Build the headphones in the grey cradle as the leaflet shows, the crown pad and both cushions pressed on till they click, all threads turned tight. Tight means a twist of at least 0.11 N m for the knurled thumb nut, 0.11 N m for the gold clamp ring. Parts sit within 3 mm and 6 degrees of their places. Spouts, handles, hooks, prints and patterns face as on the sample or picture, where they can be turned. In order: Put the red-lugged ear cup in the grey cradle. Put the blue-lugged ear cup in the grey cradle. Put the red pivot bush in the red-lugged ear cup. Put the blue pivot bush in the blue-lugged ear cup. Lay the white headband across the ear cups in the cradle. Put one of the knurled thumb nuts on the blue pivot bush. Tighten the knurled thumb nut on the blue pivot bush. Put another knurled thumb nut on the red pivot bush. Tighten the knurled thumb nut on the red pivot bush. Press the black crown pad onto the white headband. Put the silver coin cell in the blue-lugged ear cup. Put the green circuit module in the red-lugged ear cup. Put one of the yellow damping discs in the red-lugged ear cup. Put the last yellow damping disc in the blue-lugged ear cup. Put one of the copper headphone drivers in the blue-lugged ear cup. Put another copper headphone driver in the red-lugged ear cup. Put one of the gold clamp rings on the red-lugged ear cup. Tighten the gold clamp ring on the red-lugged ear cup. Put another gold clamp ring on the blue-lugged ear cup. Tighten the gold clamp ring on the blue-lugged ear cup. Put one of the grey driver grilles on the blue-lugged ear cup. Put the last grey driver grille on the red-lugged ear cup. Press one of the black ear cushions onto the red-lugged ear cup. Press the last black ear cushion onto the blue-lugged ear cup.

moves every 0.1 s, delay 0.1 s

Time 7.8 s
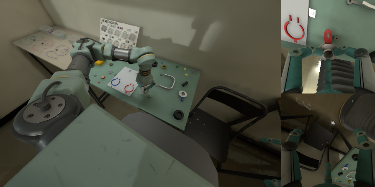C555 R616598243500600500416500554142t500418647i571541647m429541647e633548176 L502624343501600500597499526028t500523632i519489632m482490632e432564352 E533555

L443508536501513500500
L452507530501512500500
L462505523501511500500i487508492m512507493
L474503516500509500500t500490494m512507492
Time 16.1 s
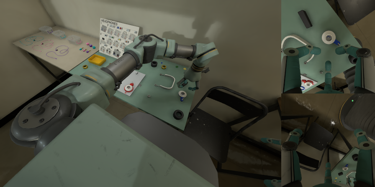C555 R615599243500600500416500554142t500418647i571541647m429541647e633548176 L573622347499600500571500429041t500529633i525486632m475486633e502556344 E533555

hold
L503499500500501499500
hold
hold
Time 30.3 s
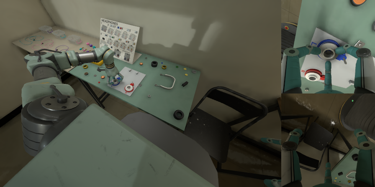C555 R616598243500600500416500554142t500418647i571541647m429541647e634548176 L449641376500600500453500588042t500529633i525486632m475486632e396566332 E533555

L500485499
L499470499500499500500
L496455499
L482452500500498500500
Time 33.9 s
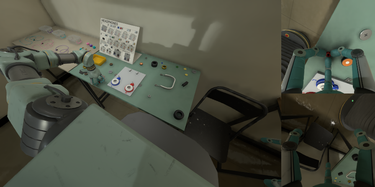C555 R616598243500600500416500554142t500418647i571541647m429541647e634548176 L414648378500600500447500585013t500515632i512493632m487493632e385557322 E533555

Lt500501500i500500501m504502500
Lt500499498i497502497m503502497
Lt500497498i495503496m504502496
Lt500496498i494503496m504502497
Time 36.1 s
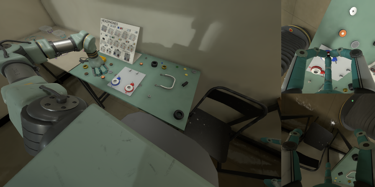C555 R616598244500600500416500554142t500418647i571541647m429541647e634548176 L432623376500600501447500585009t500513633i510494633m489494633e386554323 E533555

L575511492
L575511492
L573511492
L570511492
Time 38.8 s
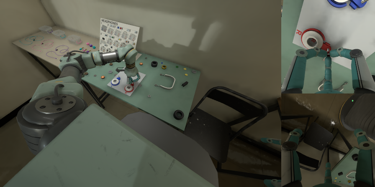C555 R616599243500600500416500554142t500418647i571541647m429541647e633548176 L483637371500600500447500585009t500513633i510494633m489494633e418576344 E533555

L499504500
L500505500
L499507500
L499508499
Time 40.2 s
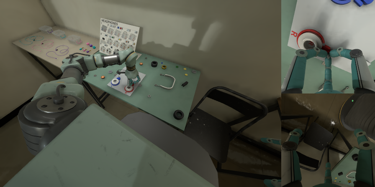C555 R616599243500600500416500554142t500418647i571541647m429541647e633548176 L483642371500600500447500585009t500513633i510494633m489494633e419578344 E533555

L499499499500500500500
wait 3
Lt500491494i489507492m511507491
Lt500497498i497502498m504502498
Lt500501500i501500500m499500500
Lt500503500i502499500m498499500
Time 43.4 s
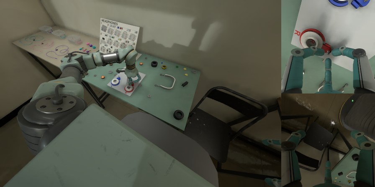C555 R616599243500600500416500554127t500428647i562536647m438536647e633548176 L483637371500600500447500585022t500519633i517490633m483491633e418576344 E533555

Rt500506500i490495500m510494500 L493440490
Rt500506500i490494500m510494500 L485441481
Rt500507500i490494500m510494500 L477445472
Rt500507500i490494500m510494500 L468452461
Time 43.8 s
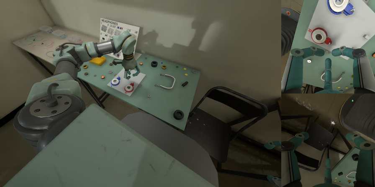C555 R616599243500600500416500554105t500436647i551530647m449529647e633548176 L481618368500600500447500585022t500519633i517490632m483491633e415566345 E533555

Rt500508500i490494500m510494500 L462460453
Rt500508500i490494496m510494496 L460468450
Rt500509500i490494492m510494492 L461474452
Rt500509500i489494488m511494488 L469480462
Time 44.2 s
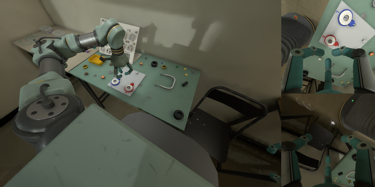C555 R616599243500600500416500554081t500446647i539523646m461522646e634548176 L470603354500600501447500585022t500519633i517490632m483491633e402558339 E533555

Rt500510497i490494489m510494489 L478486473
Rt500512492i490494493m510495493 L488492485
Rt500512489i491495497m509495497
Rt500512489i495497499m505497499
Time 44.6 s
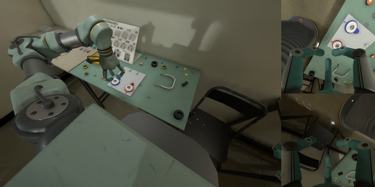C555 R616599244500600500416500554052t500458644i526515633m474515633e634548176 L461598344500600500447500585022t500519633i517490632m483491633e394554332 E533555

Rt500510493i495497500m505497500
Rt500508497i496498500m504498500
Rt500506499
Rt500505500i498499500m502499500
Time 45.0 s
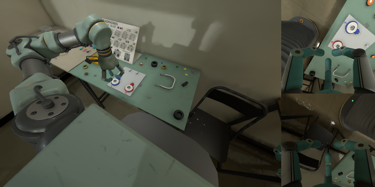C555 R616599243500600500416500554033t500472633i519511633m481511633e634548176 L461598343500600500447500585022t500519633i517490632m483491633e393554331 E533555

R500499498t500505500
Rt500503499i499499499m501499499
Rt500506497i493496496m506496496
Rt500501499i498499499m502499499
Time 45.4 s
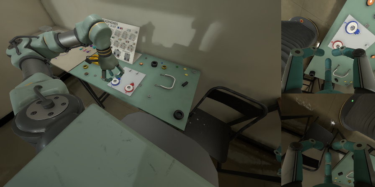C555 R616599243500600500416500554026t500478633i518510633m483510633e634548176 L461598343500600500447500585022t500519633i517490632m483491633e393554331 E533555

Rt500504498i494496497m506496497
Rt500499502i503502502m497502502
R500499499
B500501503
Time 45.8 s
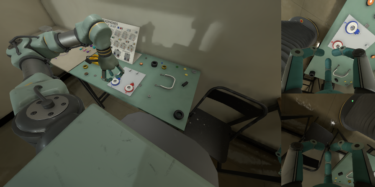C555 R616599243500600500416500554017t500481631i513507630m487507630e634548176 L461598343500600500447500585022t500519633i517490632m483491633e393554331 E533555

B501503512
L499499499 B503507525
B505511539
B506515551
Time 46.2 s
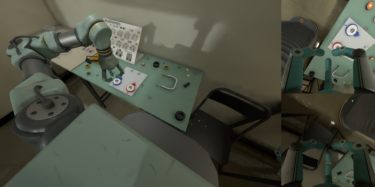C555 R616599243500600500416500554024t500480633i517510632m483510632e633548176 L461598343500600500447500585022t500519633i517490632m483491633e393554332 E533555

B506517561
B507520570
B507522576
B508523580
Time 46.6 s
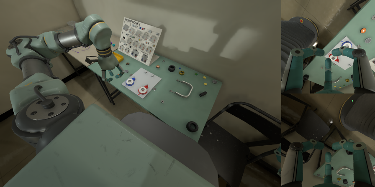C555 R616599243500600500416500554024t500480633i517510632m483510632e633548175 L461598343500600500447500585022t500519633i517490632m483491633e393554331 E533555

B508523580
B508522579
B507521575
B507519570
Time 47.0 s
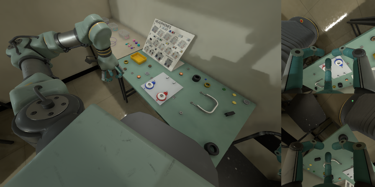C555 R616599243500600500416500554024t500480633i517510632m483510632e633548175 L461598343500600500447500585022t500519633i517490632m483491633e393554331 E533555

B506517561
B505514551
B504511538
B503507525
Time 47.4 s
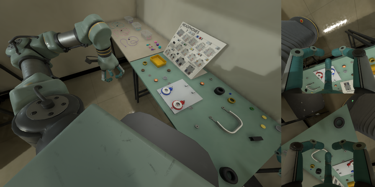C555 R616598243500600500416500554024t500480633i517510632m483510632e634548175 L461598343500600500447500585022t500519633i517490632m483491633e394554331 E533555

B502504512
B502501509
B505501516
B510502531
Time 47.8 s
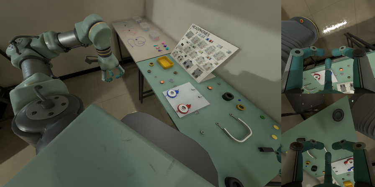C555 R616599243500600500416500554024t500480633i517510632m483510632e634548175 L461598343500600500447500585022t500519633i517490632m483491633e394554331 E533555

B515504544
B519504556
B522505566
B525506573
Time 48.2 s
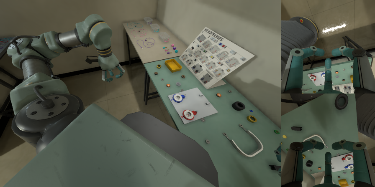C555 R617599244500600500416500554024t500480633i517510632m483510632e634548177 L461598344500600500447500585022t500519633i517490632m483491633e394554333 E533555

B526507578
B526507580
B526507580
B525507577
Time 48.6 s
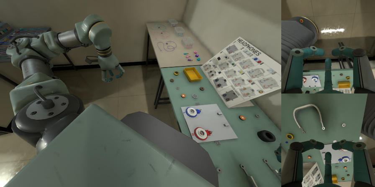C555 R616599243500600500416500554024t500480633i517510632m483510632e633548176 L461598343500600500447500585022t500519633i517490632m483491633e393554331 E533555

B523507571
B521506563
B518504553
B514503542
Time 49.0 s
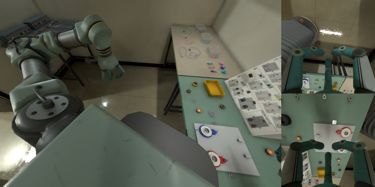C555 R616599243500600500416500554024t500480633i517510632m483510632e633548175 L461598343500600500447500585022t500519633i517490632m483491633e393554331 E533555

B509502529
B505501515
hold
hold
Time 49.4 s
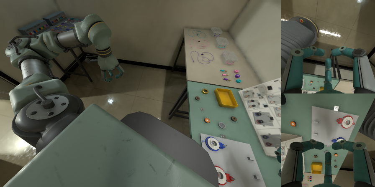C555 R616599243500600500416500554024t500480633i517510632m483510632e633548175 L461598343500600500447500585022t500519633i517490632m483491633e393554330 E533555

hold
hold
hold
hold
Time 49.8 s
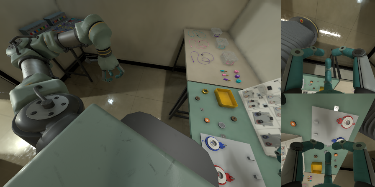C555 R616599243500600500416500554024t500480633i517510632m483510632e634548176 L461598343500600500447500585022t500519633i517490632m483491633e393554332 E533555

hold
hold
E497500
E481500
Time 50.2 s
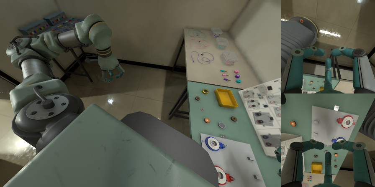C555 R616599243500600500416500554024t500480633i517510632m483510632e634548175 L461598343500600500447500585022t500519633i517490632m483491633e393554331 E533555

E453500
E419500
E387500
E362500
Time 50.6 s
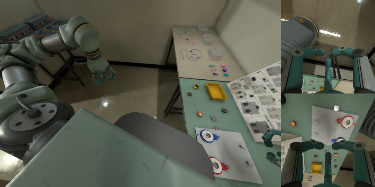C555 R614599260500600500409500541024t500480633i517510632m483510632e640548196 L445598336500600500435500576022t500519633i517490632m483491633e380554315 E524555

E346500
E341500
E348500
E367500
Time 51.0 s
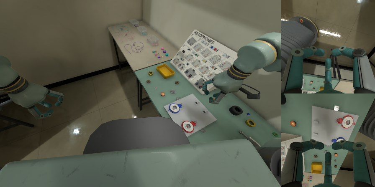C555 R578599319500600500401500483024t500480633i517510632m483510632e636548281 L396598288500600500404500526022t500519633i517490632m483491633e354554234 E490555

E394500
E430500
hold
hold
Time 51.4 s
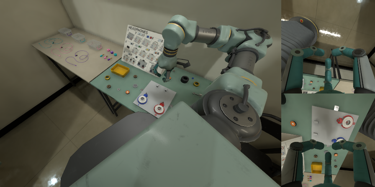C555 R527599346500600500421500438024t500480633i517510632m483510632e597548340 L382598232500600500403500478022t500519633i517490632m483491633e371554164 E462555

hold
hold
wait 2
R502499500
R507501504500503500500
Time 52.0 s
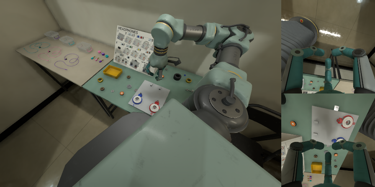C555 R521599347500600500425500434024t500480633i517510632m483510632e591548345 L382598226500600500404500472022t500519633i517490632m483491633e375554158 E459555

R515504509500506500500
R528509518500509500500
R539514525500510500500
R550517531500511500500
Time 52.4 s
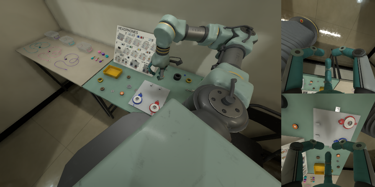C555 R525600350500600500422500438024t500480633i517510632m483510632e595549342 L382598226500600500404500472022t500519633i517490632m483491633e375554157 E459555

R555519535500512500500
R558520537501513500500
R558520538501514500500
R558520538501514500500
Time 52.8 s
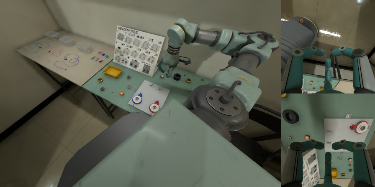C555 R542607362500600499414499450024t500480633i517510632m483510632e606550332 L382598226500600500404500472022t500519633i517490632m483491633e374554158 E459555

R558520538500514499500e512502485
R558520538500515499500e509502489
R558520538501515499500e505503494
R558519538501514500500e502502498
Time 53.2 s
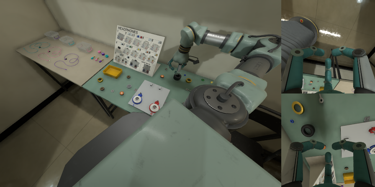C555 R562614375500600499406499465024t500480633i517510632m483510632e611550325 L382597226500600500404500472022t500519633i517490632m483491633e374554158 E459555

R558519537501514500500e498501504
R556519536501513500500e494502508
R552517534501512499500
R543514528501511499500
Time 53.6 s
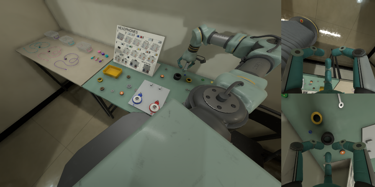C555 R581621389499600499402499481024t500480633i517510632m483510632e611551326 L382597226500600500404500472022t500519633i517490632m483491633e374554158 E459555

R533510522501510499500
R523506514501508499500
R515503509501505500500
R508501504501503500500
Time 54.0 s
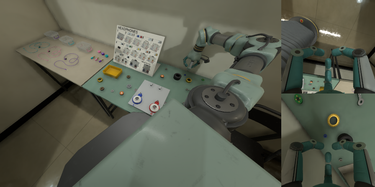C555 R594625397500600500400500493024t500480633i517510632m483510632e607551330 L382597226500600500404500472022t500519633i517490632m483491633e374554158 E459555

hold
hold
hold
hold
hold
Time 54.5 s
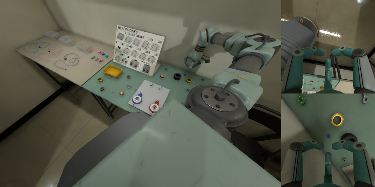C555 R596626399500600500400500495024t500480633i517510632m483510632e607552330 L382597226500600500404500472022t500519633i517490632m483491633e374554158 E459555

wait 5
R499506499
R499515499499500500500
R498528499
R498537500
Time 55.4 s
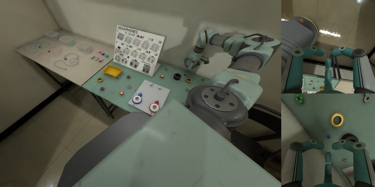C555 R596629399500600500400500496024t500480633i517510632m483510632e606552331 L382597226500600500404500472022t500519633i517490632m483491633e374554158 E459555

R498540500
R499537500
R500529499
R500520499
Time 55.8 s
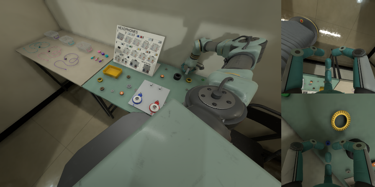C555 R595643399500600499400500495024t500480633i517510632m483510632e602554335 L382597226500600500404500472022t500519633i517490632m483491633e374554158 E459555

R500511499
hold
hold
hold
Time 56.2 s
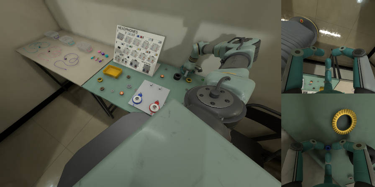C555 R595647399500600499400500496024t500480633i517510632m483510632e600556337 L382597226500600500404500472022t500519633i517490632m483491633e374554158 E459555

Rt500505500i497498500m503498500
Rt500506500i496498500m504498500
hold
Rt500504500i496497500m504498500
Rt500504500i496497500m504498500
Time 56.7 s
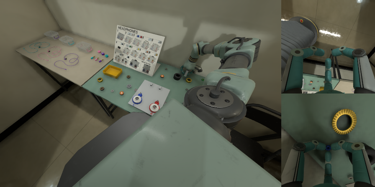C555 R595647399500600499400500495016t500485632i514508632m486508632e600556337 L382597226500600500404500472022t500519633i517490632m483491633e374554158 E459555

Rt500504500i496497500m504497500
Rt500499500i501500500m504497500
Rt500503498i495497497m504497497
Rt500503497i495497496
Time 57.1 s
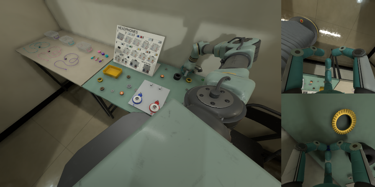C555 R595647399500600499400500496010t500488633i512507633m489506633e600555337 L382597226500600500404500472022t500519633i517490632m483491633e374554158 E459555

Rt500505497i494497496
Rt500504498m504499498
hold
Ri495496497
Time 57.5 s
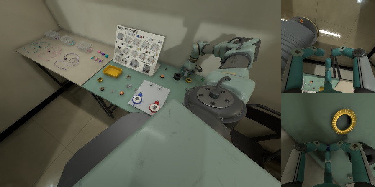C555 R595647399500600499400500496009t500488632i511507632m489506632e600555337 L382597226500600500404500472022t500519633i517490632m483491633e374554158 E459555

Rm504498497
R500498499
R500495499
R500489499
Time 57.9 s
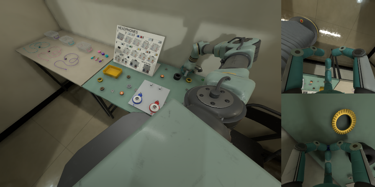C555 R595647399500600499400500496009t500488632i511507632m489506632e600555337 L382597226500600500404500472022t500519633i517490632m483491633e374554158 E459555

R500479499i494496496m505498497
R500467498t500504497m506497496
R497454497t500505497i493496495m507497496
R492446494t500506496i492496494m507496495
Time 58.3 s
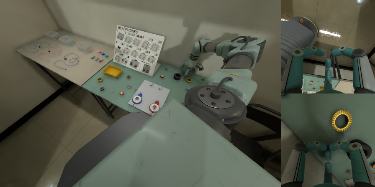C555 R595641399500600499400500496009t500488633i511506633m489506632e602554335 L382597226500600500404500472022t500519633i517490632m483491633e374554157 E459555

R480446488
R467453481500499500500t500507496i491495494m509495494
R452470473t500507495i490494493m509495493
R441485467500498500500t500508495i489494492m510494493
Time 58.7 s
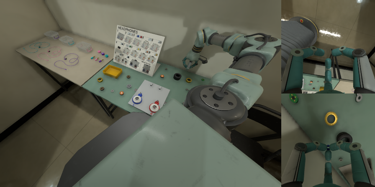C555 R590624396500600500400500495009t500488633i511506633m489507632e608551329 L382597226500600500404500472022t500519633i517490632m483491633e374554158 E459555

R435499463t500508494m511494492
R433504462500498500500t500509494i488493491
R433507462i487493490m512493491
R433507461500498500500
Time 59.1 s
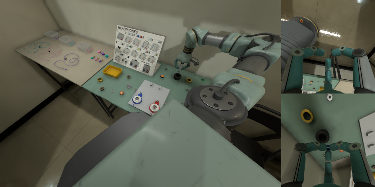C555 R569621385500600500400500493009t500488633i511506633m489507632e609550328 L382597226500600500404500472022t500519633i517490632m483491633e374554158 E459555

R433508461t500510493i486492489m513492490
R434508461499498501500t500511492i485492488m514492489
R434507462499498501500
R434507462t500512491i484491487m515491488
